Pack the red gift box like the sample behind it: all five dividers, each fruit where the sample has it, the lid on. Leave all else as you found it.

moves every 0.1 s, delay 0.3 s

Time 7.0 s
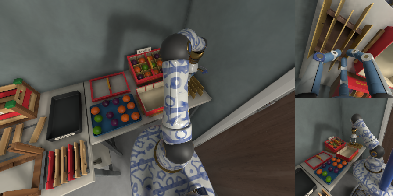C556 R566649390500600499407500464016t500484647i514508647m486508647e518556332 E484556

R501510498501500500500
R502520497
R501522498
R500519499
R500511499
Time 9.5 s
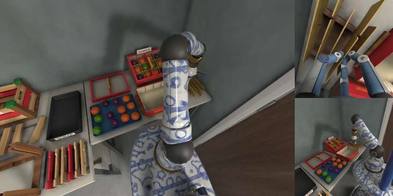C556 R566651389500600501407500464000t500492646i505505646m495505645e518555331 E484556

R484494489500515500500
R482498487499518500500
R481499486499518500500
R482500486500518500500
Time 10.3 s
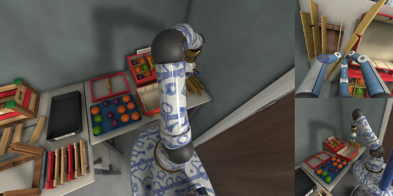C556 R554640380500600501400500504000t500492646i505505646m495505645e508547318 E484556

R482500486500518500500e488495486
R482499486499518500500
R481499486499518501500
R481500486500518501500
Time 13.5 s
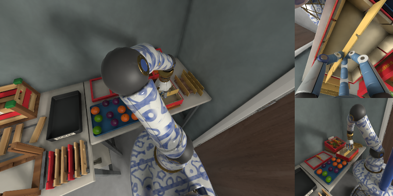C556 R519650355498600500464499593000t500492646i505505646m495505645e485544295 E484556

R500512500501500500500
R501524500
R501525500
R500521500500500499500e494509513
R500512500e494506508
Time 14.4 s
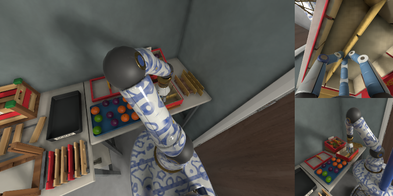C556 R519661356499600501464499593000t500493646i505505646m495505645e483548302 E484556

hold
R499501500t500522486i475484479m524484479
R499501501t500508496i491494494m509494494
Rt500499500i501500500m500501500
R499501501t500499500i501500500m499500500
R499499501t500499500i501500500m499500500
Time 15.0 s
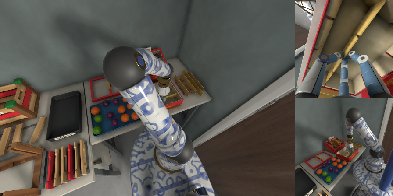C556 R519660356499600501464499593000t500492646i505505646m495505646e483548302 E484556

R500494500t500498499i501500499m499500499
R500481500t500495499i505502499m495502499
R501469500500499500500t500493499i506502500m494502500
R506469502500496500500t500495500m494502501e508490486
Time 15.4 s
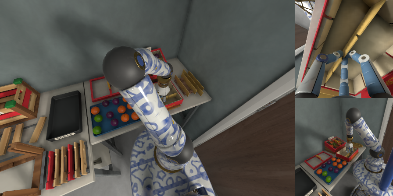C556 R518660356499600501464499593004t500489647i508506646m493506646e483548301 E484556

R512476506500492500500t500498501e509493496
R517486512500487500500e513496508
R522495515499483500500i501500500e515499518
R525499517499482500500e516501522
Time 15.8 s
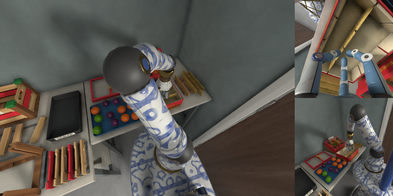C556 R521648357499600501458498591016t500483646i513508646m487508646e487544296 E484556

R526500517500482500500e516502522
R526500516500481500500e515503521
R525500516500481499500e514504520
R525501517500482499500e514505520
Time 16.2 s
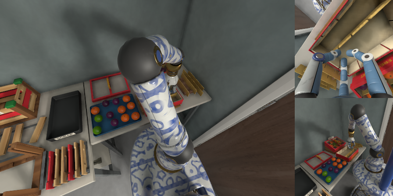C556 R532646364498600500435499576016t500483647i514508646m486508646e494544305 E484556

R525501517501482500500e515506520
R526500517501481500500e515507519
R526500517500481500500
R525500517500482500500
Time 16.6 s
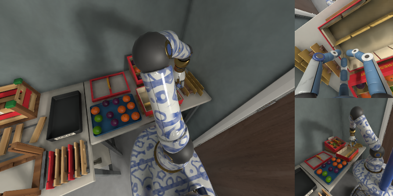C556 R543646372499600500416499554016t500483647i514508646m486508646e501546314 E484556

R525500517501482500500
R525500516501481500500
R526500516501481499500
R525500517501482500500
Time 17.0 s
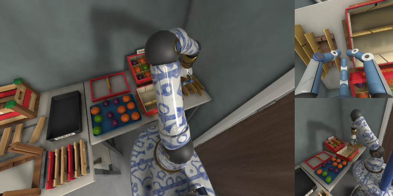C556 R555646379499600500404499528016t500483647i514508646m486508646e508550323 E484556

R525500517501482500500e517512516
R526500517501481500500
R525501516501481500500
R524502516501482500500
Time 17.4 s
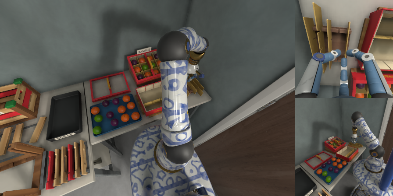C556 R566646387499600500400499499016t500483647i514508646m486508646e517554330 E484556

R523505515501484499500
R517511511501488499500
R510514507500492500500
R504510503
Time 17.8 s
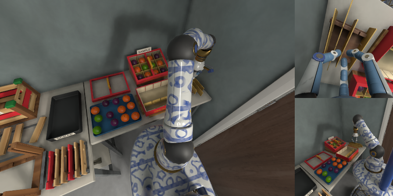C556 R577647393500600500404500472016t500483647i514508646m486508646e526560336 E484556

R502504501
R500500500501500500500
R500500500
hold
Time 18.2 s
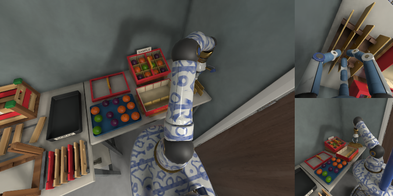C556 R580651395500600500406500465016t500483647i514508646m486508646e529563338 E484556

hold
R499507498500500499500
R499515497
R499516498e497506506
R500514499
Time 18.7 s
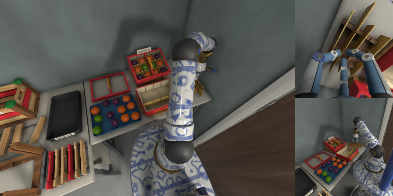C556 R580652395500600500406500465016t500483647i514508646m486508646e529563338 E484556

R500509500
hold
hold
hold
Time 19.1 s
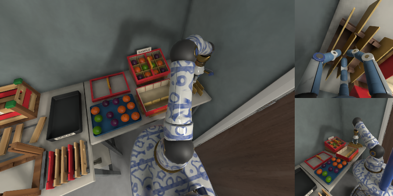C556 R580659395500600500407500465016t500483647i514508646m486508646e528566340 E484556

hold
Rt500505500i497498501m503498501
hold
Rt500505500i496498500m504497500
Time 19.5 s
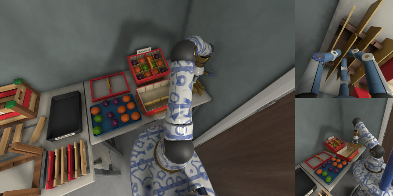C556 R580659395500600500406500465016t500483647i514508646m486508646e528566340 E484556

Rt500505500i495497500m505497500
Rt500505500i495497500m505497500
Rt500501500i495497500m505497500
Rt500506497i493495496m507495496
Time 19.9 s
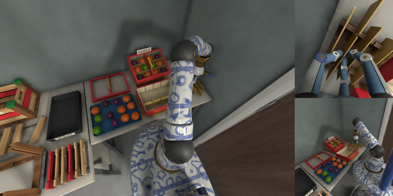C556 R580659395500600500406500465008t500488647i511506647m490506647e528566340 E484556

Rt500517490i480488485m520488485
Rt500527482i471482473m529482473
Rt500530479i469481469m531481469
R500493500t500529480i469481469m531481469
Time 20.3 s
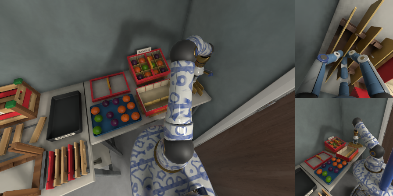C556 R580659395500600500406500465001t500490647i507505647m494505647e528566340 E484556

R500480500t500528480
R499468500
R498460499
R494464497499504500500
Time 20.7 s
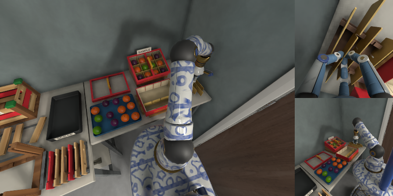C556 R580657395500600500406501465000t500492646i505504646m495504646e528564339 E484556

R487477495499509500500
R480489493500513500500e482492492
R477496491500516500500
R474499490500518500500
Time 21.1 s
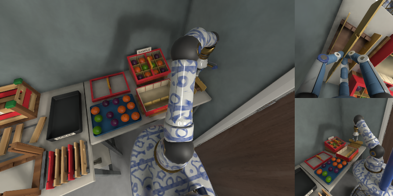C556 R578641394501600500405501469000t500492646i505504646m495504646e526558334 E484556

R473500489499519500500
R473500490499518500500
R473500490500518500500
R474499489500518500500
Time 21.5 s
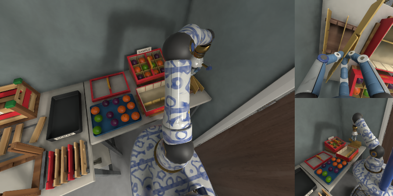C556 R567640390501600500400501494000t500492646i505504646m495504646e516553329 E484556

R474499489499518500500e480495489
R473500490499518501500e480496489
R473500490500518501500e482496488
R474499490500518500500e483495486
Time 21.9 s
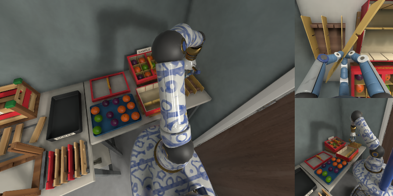C556 R555640385501600500403501522000t500492646i505504646m495504646e508550323 E484556

R473499490500518500500e484496486
R473500490500518500500
R473500489499518500500
R474500489499518500500
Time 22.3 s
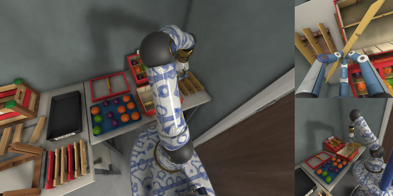C556 R543640381500600500413500549000t500492646i505504646m495504646e500548317 E484556

R474500490500518500500
R473499490500519500500
R473499490500519501500e482501486
R474500490500518501500
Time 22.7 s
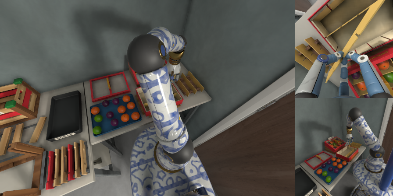C556 R531640376500600500430500571000t500492646i505504646m495504646e493546310 E484556

R475502490500517500500
R479506491500514500500
R486511495500509500500
R493512497499505500500
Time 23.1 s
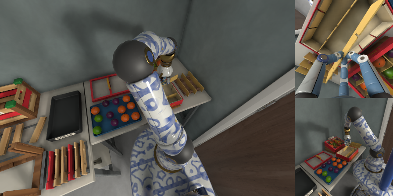C556 R519640372500600500453500588000t500492646i505504646m495504646e486547303 E484556

R497506499
R499501500500501501500
R500500500
hold
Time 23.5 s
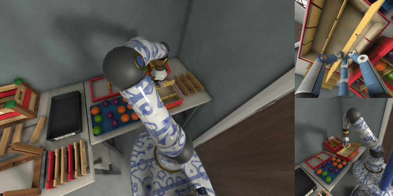C556 R514644370500600500464500593000t500492646i505504646m495504646e482549302 E484556

hold
hold
R500502501
R499504501500500499500
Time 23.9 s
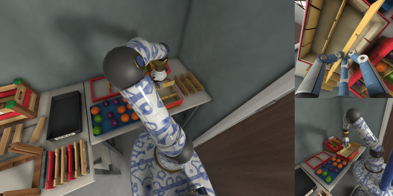C556 R513644370499600500465500594000t500492646i505504646m495504646e483548302 E484556

R499504501
R500504500
R501505500
R500506500
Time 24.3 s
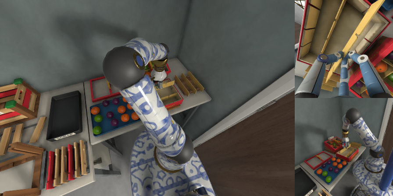C556 R513646370500600500465500594000t500492646i505504646m495504646e482549303 E484556

R500507500
R500507500
R500504500
hold
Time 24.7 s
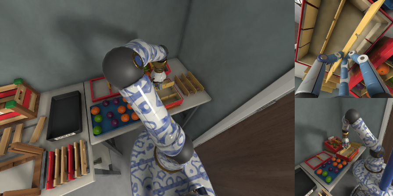C556 R513648370500600500465500594000t500492646i505504646m495504646e482550304 E484556

hold
R501512500501501500500e496506505
R501524500501501501500e494510511
R500525500e497509512
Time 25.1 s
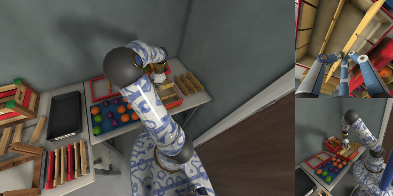C556 R513650370500600500465500594000t500492646i505504646m495504646e482550305 E484556

R500521499
R500512499
R500504500
Ri469481470
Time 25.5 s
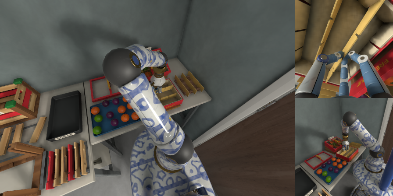C556 R513659370499600501465499594000t500492646i505504646m495504646e480554310 E484556

Rt500527481
Rt500521487i475485479m525484479
Rt500508496i491494494m509494494
R500502501t500499500i501500500m499500500
R500502502t500499500i501500500m499500500
R500501501t500499500i501500500m499500500
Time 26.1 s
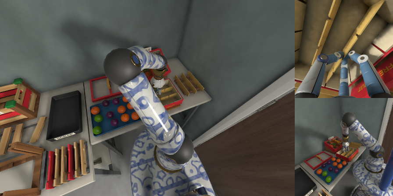C556 R513660371499600501465499594000t500492646i505504646m495504646e480554310 E484556

R500498501t500499499i501501499m499501499
R500493500t500495499i505503499m495503499
R500481500t500494499i506503500m494502500
R501469500500501500500t500495500m494502501
